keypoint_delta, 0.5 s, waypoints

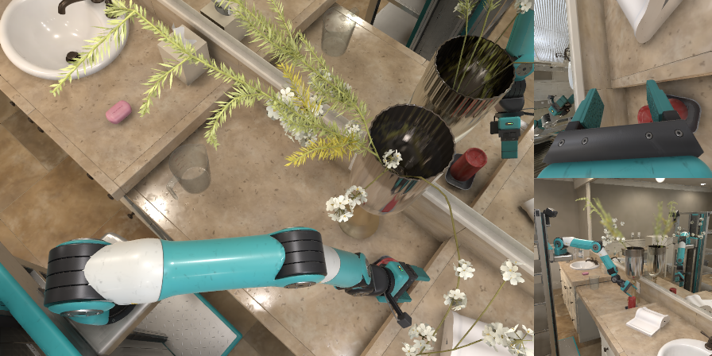R 373 1066 160, 85 52 0, -43 71 -56, 67. Camera 1269, 0 92 39, 100 0 0

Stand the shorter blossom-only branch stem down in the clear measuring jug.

R500462465500498455504492572
